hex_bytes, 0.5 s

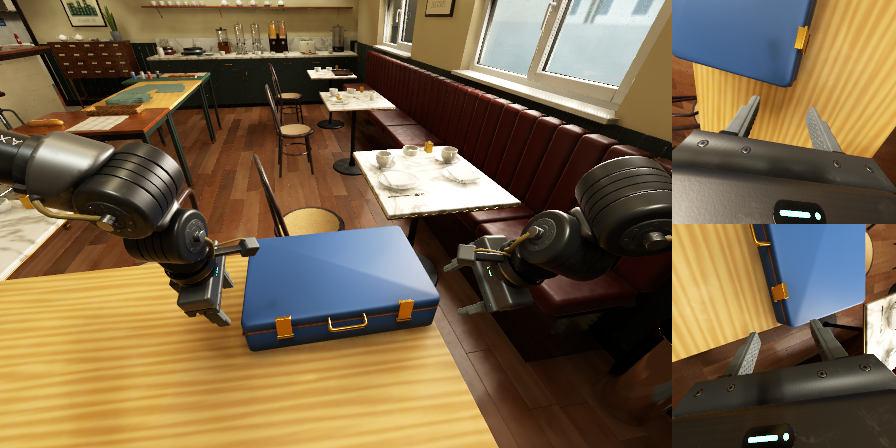R 228 413 363, -28 86 42, -14 -47 87, 70. L -207 432 349, 5 96 26, 15 25 -96, 65. Base. Head 4 36. Camera 638, 0 59 81, 100 0 0

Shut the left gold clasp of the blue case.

8008008008008008005CC4F76896FE6D27FF7D7522800800800800800
